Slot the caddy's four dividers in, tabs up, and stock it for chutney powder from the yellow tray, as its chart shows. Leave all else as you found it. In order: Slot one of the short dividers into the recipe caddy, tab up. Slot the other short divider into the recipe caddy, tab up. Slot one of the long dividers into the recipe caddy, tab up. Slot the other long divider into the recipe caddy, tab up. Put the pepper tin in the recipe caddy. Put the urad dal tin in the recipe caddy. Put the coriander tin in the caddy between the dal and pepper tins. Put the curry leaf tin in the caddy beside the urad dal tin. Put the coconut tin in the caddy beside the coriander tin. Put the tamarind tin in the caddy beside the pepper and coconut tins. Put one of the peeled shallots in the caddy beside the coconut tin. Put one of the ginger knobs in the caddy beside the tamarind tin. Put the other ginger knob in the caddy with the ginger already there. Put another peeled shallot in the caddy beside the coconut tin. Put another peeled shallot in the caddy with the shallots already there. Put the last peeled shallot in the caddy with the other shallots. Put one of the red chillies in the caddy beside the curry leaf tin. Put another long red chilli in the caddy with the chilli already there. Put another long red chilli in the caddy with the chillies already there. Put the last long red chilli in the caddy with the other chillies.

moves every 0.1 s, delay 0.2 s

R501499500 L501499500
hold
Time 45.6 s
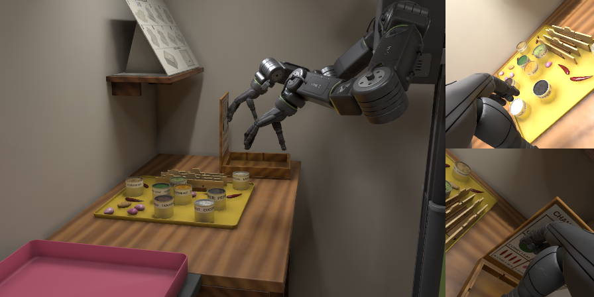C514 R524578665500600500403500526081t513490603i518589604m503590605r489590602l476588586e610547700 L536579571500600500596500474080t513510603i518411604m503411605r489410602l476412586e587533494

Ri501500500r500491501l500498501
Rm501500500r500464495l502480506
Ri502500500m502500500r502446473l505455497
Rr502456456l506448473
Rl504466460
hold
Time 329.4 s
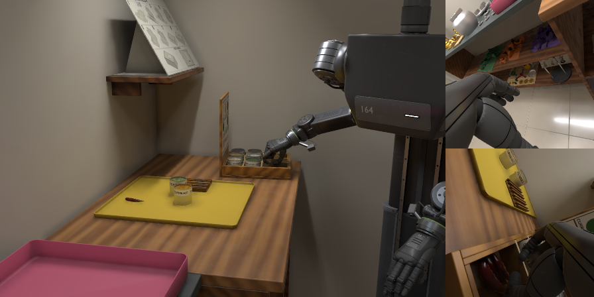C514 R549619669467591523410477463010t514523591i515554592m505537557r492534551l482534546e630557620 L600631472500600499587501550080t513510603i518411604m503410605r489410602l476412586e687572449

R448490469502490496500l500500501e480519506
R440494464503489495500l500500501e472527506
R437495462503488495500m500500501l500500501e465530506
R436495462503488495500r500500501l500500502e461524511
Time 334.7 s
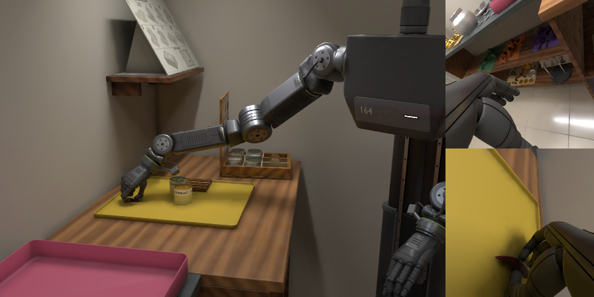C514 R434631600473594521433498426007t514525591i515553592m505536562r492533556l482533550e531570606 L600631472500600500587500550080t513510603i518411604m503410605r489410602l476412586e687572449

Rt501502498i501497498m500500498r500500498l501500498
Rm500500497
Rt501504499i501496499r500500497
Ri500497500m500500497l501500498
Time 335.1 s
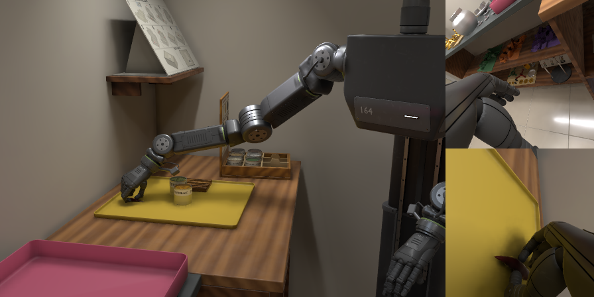C514 R434631600473594521433498426007t514525590i515551591m505536562r492533555l482533550e531570606 L600631472500600500587500550080t513510603i518411604m503410605r489410602l476412586e687572449

Ri500496499m500500497r500500498
Rt500504499r500500498l500500498
Rm500500497r500500498l500500498
Rr500500498
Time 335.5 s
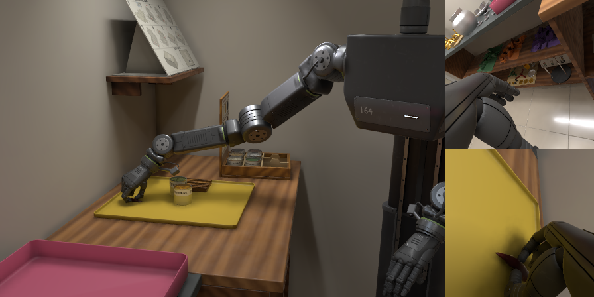C514 R434631600473594521433498426005t515526590i515550591m506537558r492533553l483533547e531570606 L600631472500600500587500550080t513510603i518411604m503410605r489410602l476412586e687572449

R501493500i501496499r500501498l500501499
R501483500m500501499l500501499
R505469503500501501500t500503499
R513456508500502501500t500502499i500498499r500501499
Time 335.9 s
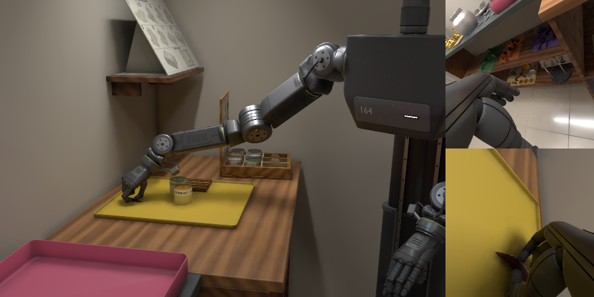C514 R434631600473594521433498426005t515526590i515550591m506537555r492533550l482533545e531570607 L600631472500600500587500550080t513510603i518411604m503410605r489410602l476412586e687572449

R526456515501504502500m500500501r500501500
R542466523502507502500m500499502l500500501
R554479530502509503500t500503499r500500501e559504541
R562487534503511503500e567509534
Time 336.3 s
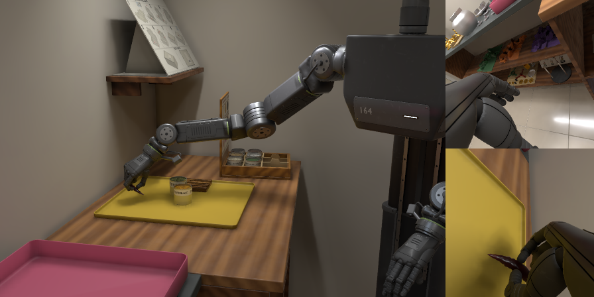C514 R437620602473594522432497427005t515526590i515549591m506538555r492535549l482534545e536569615 L600631472500600500587500550080t513510603i518411604m503410605r489410602l476412586e687572449

R565491538503512503500t500504499i500497499
R566492540504513503500t501505498i501496498m500501499r499501499l500501499
R566493541504513503500m500501498
R566494540504512502500
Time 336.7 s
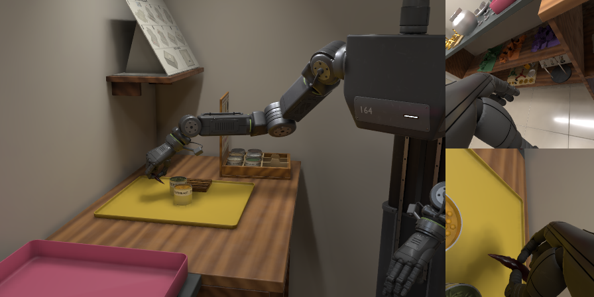C514 R454615611472592527425497434005t514526590i515549591m506536557r492535550l482534546e555571626 L600631472500600500587500550080t513510603i518411604m503410605r489410602l476412586e687572449

R566495540504512502500t500505498r500500499l500500499
R566495540504511502500
R566496540504510502500
R566498540504509501500
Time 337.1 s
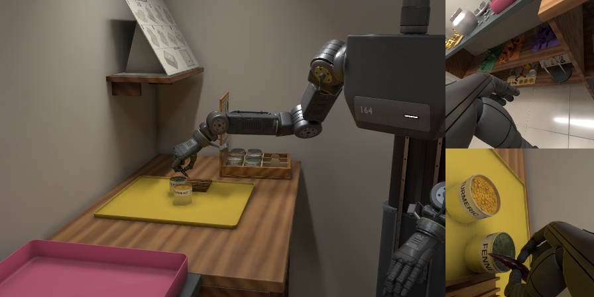C514 R474613623474590534417497444005t515526591i516549591m506537555r491535549l482535544e577572630 L600631472500600500587500550080t513510603i518411604m503410605r489410602l476412586e687572449

R565499540503508501500e564493488
R565499539503507501500e562494483
R565500539502506501500e559489483
R565501539502505500500e556481486
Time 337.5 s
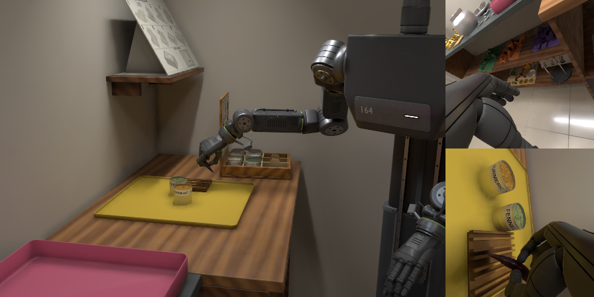C514 R494612636476588540412497453005t515526591i516549591m506537555r491535549l482534544e598570630 L600631472500600499587500550080t513510603i518411604m503410605r489410602l476412586e687572449

R565502539e551483481
R565502539501503500500e545492473
R564503539t500503499i500497500e541489475
R564503538501502500500i500497499l501500501e539471488
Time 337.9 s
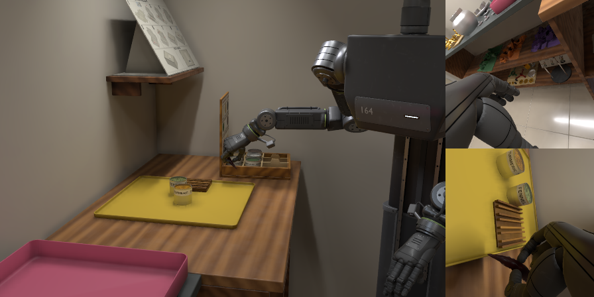C514 R515612648477587543409497458005t515526591i516549591m506537555r491535548l482534544e616566624 L600631472500600499587500550080t513510603i518411604m503410605r489410602l476412586e687572449

R564503538501502500500t500504498e536462495
R564503539501503500500t500503499m500500501r500500501e531468493
R559502537501503500500e524482488
R551501531m500499502r500500501l500499501e517492486
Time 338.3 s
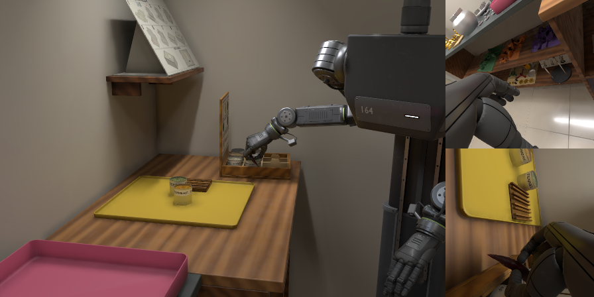C514 R534613659477587544409497459005t514526591i515549592m506537555r491535549l482534544e629559619 L600631472500600500587501550080t513510603i518411604m503410605r489410602l476412586e687572449

R537501522501502500500i500498499r500500501e511497489
R522501513501501500500
hold
R503500502
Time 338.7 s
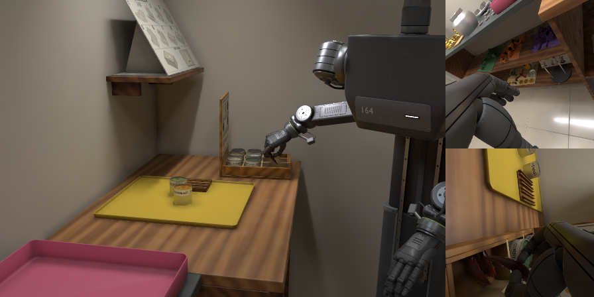C514 R552613670478587545408497462005t514526591i515549592m506537556r492535550l482534545e635555615 L600631472500600499587501550080t513510603i518411604m503410605r489410602l476412586e687572449

hold
hold
hold
hold
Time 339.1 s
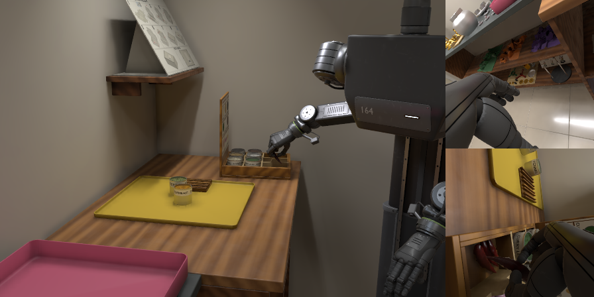C514 R554614671479587545408497462005t514526591i515549592m506536557r492535550l482534546e636555614 L600631472500600499587501550080t513510603i518411604m503410605r489410602l476412586e687572449

hold
R498500500
R497500500
Rt501504498
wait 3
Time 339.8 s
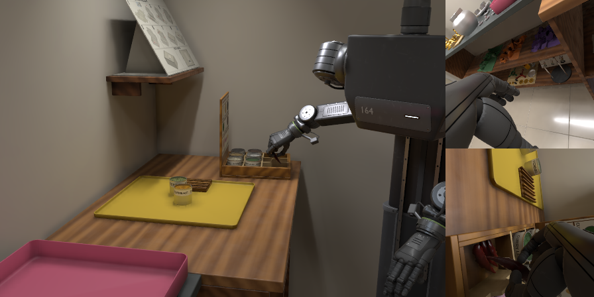C514 R554614671479587545408497462005t514526591i515549592m506536557r492535550l482534546e635555615 L600631472500600499587501550080t513510603i518411604m503410605r489410602l476412586e687572449

R500512499e498502501
R500523499e495504503
R500527499e494505503
R499524499e494504504
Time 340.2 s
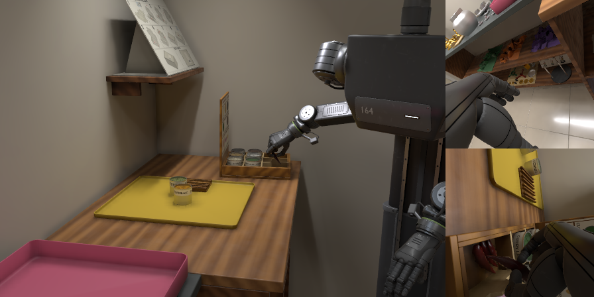C514 R554614671479586545408497462004t514526591i515549592m506536557r492535550l482534546e635555615 L600631472500600499587501550080t513510603i518411604m503410605r489410602l476412586e687572449

R499520499e495503504
R499516499e496502504
R500511499
hold
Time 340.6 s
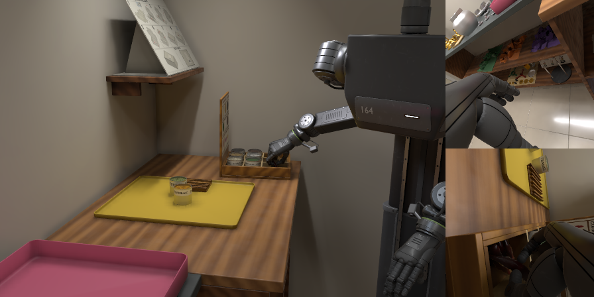C514 R554622671478587545408497462004t514526591i515549592m506536557r492535550l482534546e634556616 L600631472500600499587501550080t513510603i518411604m503410605r489410602l476412586e687572449

Rt500502499i500497499
Rt500501500
Rt500500501i500499501m500500506r500499505l501499504
Rt499503501i500497501
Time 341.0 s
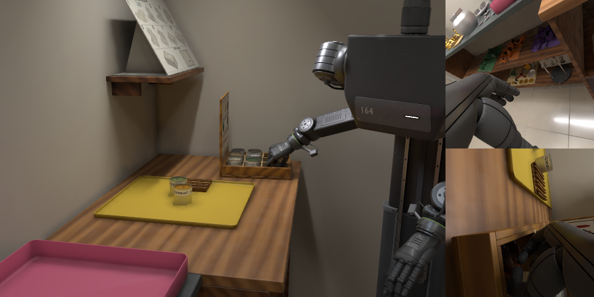C514 R554625671479587545408497462000t515529589i516547591m506536557r492535550l482534546e633557616 L600631472500600499587501550080t513510603i518411604m503410605r489410602l476412586e687572449

Rt500504501i501496501
Rt500500501i500501500l500500501
Rt500493500i499510500
Rt500492500i498511500e500496503
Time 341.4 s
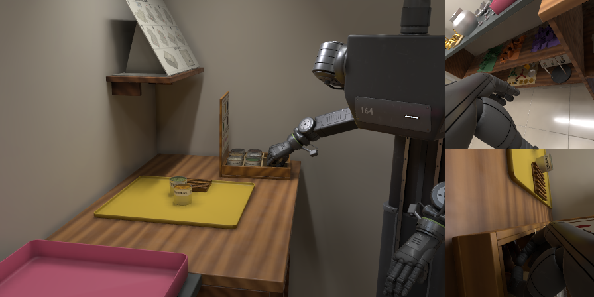C514 R554625671479587545408497462000t514531590i516544592m506536562r492534555l482532549e633557616 L600631472500600499587501550080t513510603i518411604m503410605r489410602l476412586e687572449

R500498500
Rt500497500
R499493500
R499488500e503498498
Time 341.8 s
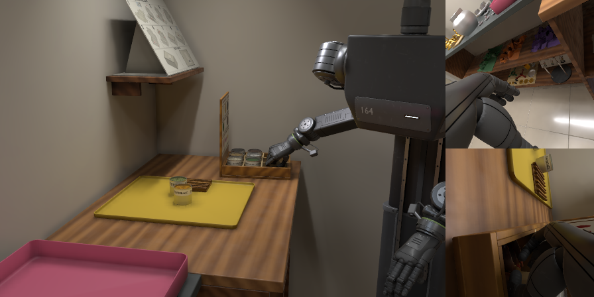C514 R554625671479587545408497462008t515525590i515554592m506536562r492534555l482532550e633556617 L600631472500600499587501550080t513510603i518411604m503410605r489410602l476412586e687572449

R499481500e505499495
R500476499e506500493
R500470499e507499492
R500466499e507498492
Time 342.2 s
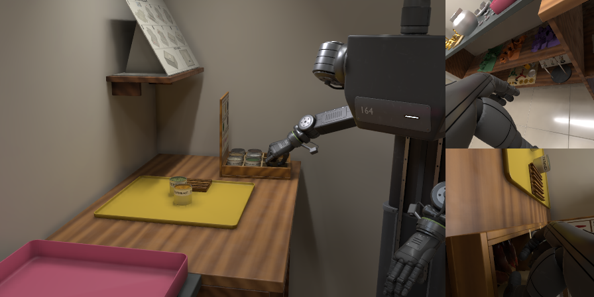C514 R554622671479587545408497462009t514524590i514555592m506536562r492534555l482532550e634555617 L600631472500600499587501550080t513510603i518411604m503410605r489410602l476412586e687572449

R500471500e505499494
R500481500
R499491500
hold
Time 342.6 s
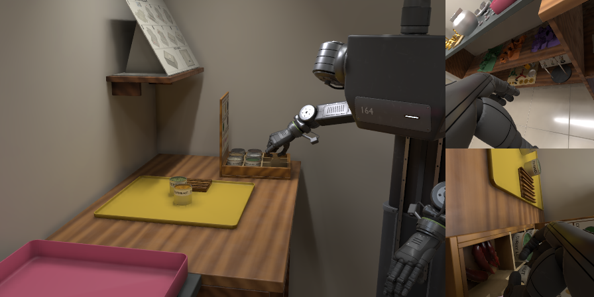C514 R554612671479587545408497462009t514524590i514555592m506536562r492534555l482532550e636554614 L600631472500600499587501550080t513510603i518411604m503410605r489410602l476412586e687572449

hold
hold
R501489501498502500500t500496500i500504499e502498499
R503478503496505500500t499491500i499509499e503498498
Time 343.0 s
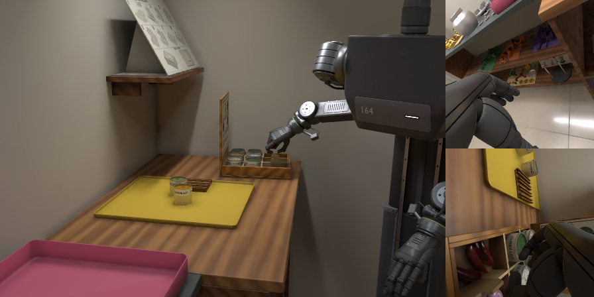C514 R554610671479587545408497462009t514524590i514555592m506536562r492534555l482532550e636554614 L600631472500600499587501550080t513510603i518411604m503410605r489410602l476412586e687572449

R507473506492510501500t497487501i498514500e504497497
R511476510488514501500t498485506i498517507e503498498
R513479512486517502500t499484511i499517513e502498499
R515481513484518503500t500483512i500517511e501499499
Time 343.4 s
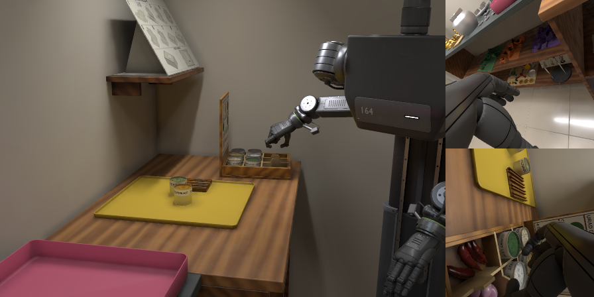C514 R555604672481589542405495468025t513513591i513566592m506536562r492534555l482532550e637554613 L600631472500600499587501550080t513510603i518411604m503410605r489410602l476412586e687573449

R515482514484519504500t503484507i501513505e500502498
R516482514484519505500t501490502e499506496
R516482514484519506500t500495500e497510496
R517482514484519507500i500501500e496512495
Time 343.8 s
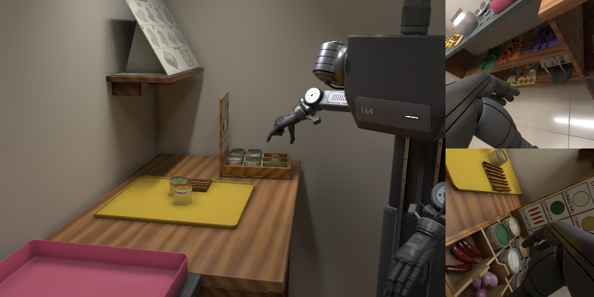C514 R560599676485594530401488488057t514493604i513587604m506536562r492534555l482532550e637553613 L600631472500600499587501550080t513510603i518411604m503410605r489410602l476412586e687572449

R517482514485519508500t499499500e495514495
R517483514485518508500e495514495
R516484513487517509500e494515495
R515486512489515508500e493515495
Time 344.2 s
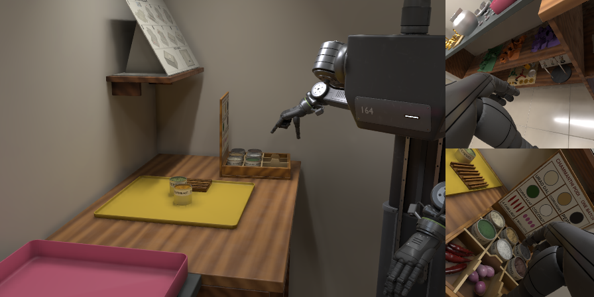C514 R565593680482597517403480511060t513490603i513589604m506536562r492534555l482532550e637557611 L600631472500600499587501550080t513510603i518411604m503410605r489410602l476412586e687572449

R510490508492510506500e495511496
R506494504
hold
hold
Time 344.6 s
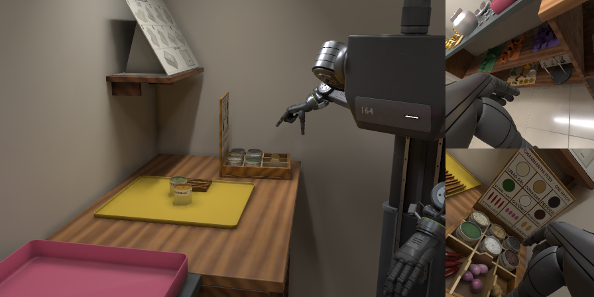C514 R570589683476597508407475528061t513490603i513589604m506536562r492534555l482532550e635561610 L600631472500600499587501550080t513510603i518411604m503410605r489410602l476412586e687572449

R499500500500501500500
hold
hold
hold
hold
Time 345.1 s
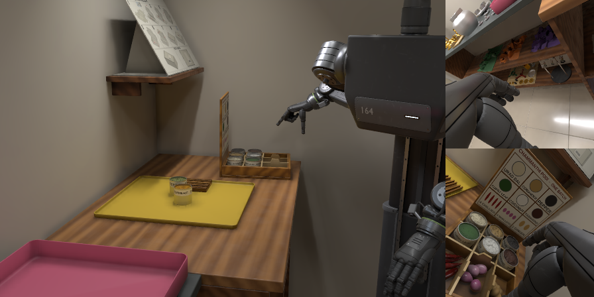C514 R570589684475597508408474530061t513490603i513589604m506536562r492534555l482532550e634562610 L600631472500600499587501550080t513510603i518411604m503410605r489410602l476412586e687572449

hold
hold
hold
hold
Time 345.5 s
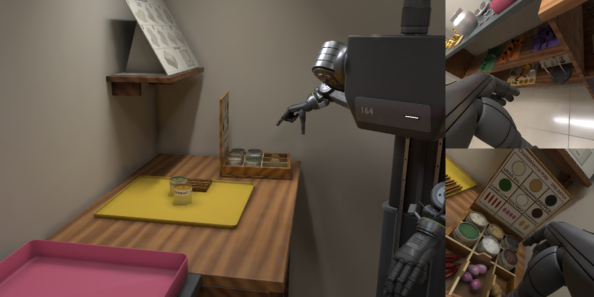C514 R570589684475597508408474530061t513490603i513589604m506536562r492534555l482532550e634562610 L600631472500600499587501550080t513510603i518411604m503410605r489410602l476412586e687572449

hold
hold
hold
hold
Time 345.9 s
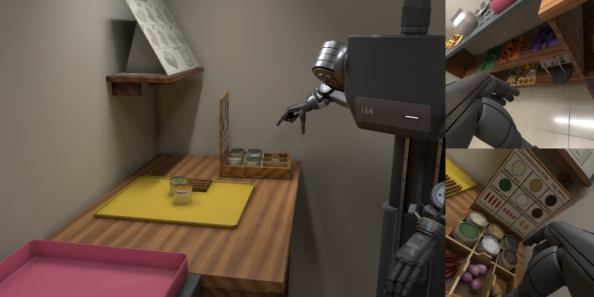C514 R570589684475597508408474530061t513490603i513589604m506536562r492534555l482532550e634562610 L600631472500600499587501550080t513510603i518411604m503410605r489410602l476412586e687572449

done
